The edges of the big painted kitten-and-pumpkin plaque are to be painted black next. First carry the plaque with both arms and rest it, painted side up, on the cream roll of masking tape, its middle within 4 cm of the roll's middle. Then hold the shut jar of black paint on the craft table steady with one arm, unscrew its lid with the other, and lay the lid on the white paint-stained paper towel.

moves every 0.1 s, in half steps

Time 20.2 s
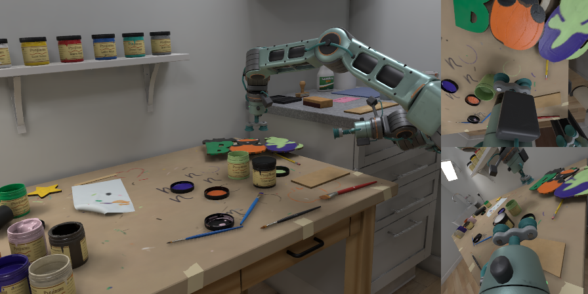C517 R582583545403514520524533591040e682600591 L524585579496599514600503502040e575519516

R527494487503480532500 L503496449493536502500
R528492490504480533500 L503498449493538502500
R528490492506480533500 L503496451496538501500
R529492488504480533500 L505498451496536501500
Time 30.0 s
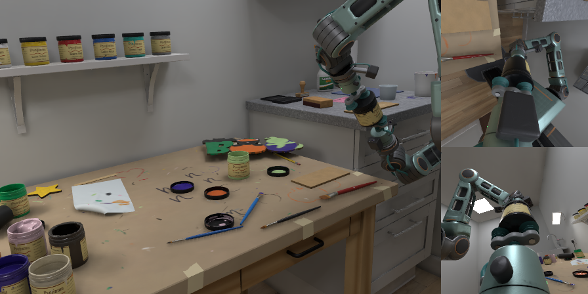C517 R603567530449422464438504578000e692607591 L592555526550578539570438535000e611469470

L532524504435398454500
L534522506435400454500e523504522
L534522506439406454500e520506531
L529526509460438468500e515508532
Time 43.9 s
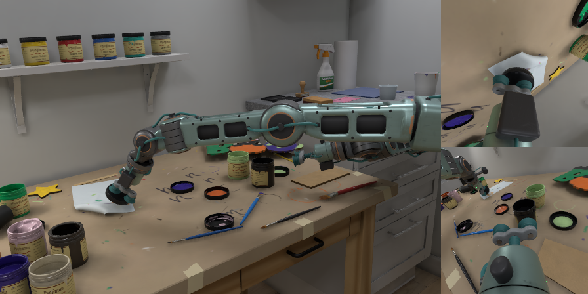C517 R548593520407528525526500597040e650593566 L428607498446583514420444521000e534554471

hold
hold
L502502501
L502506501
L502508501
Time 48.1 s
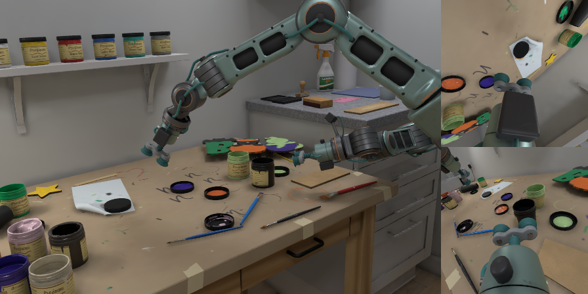C517 R548593520407528525526500597040e650593566 L454579491446583514420444520040e553500467

L504496499
hold
hold
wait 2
L499498502
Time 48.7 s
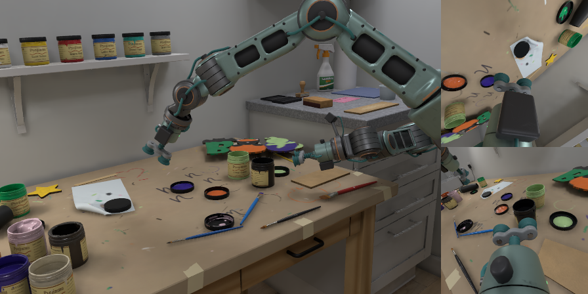C517 R548593520407528525526500597040e650593567 L455578491446583514420444520040e554499467

hold
hold
hold
hold
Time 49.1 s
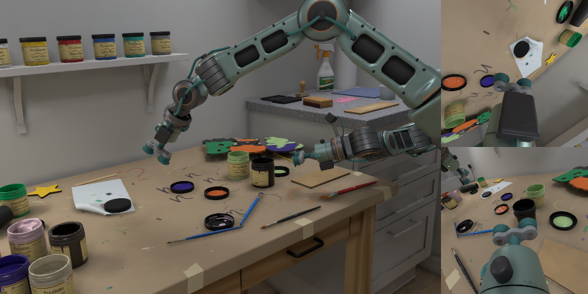C517 R548593520407528525526500597040e650593567 L455578491446583514420444520040e554499467

hold
hold
hold
hold
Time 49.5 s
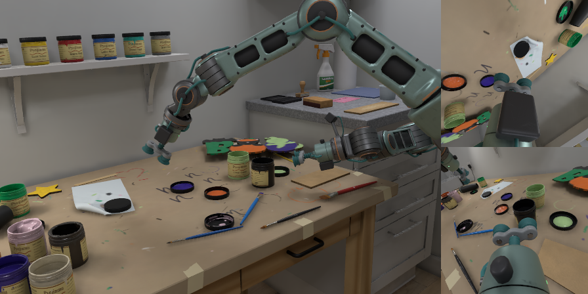C517 R548593520407528525526500597040e650593567 L455578491446583514420444520040e554499467

done
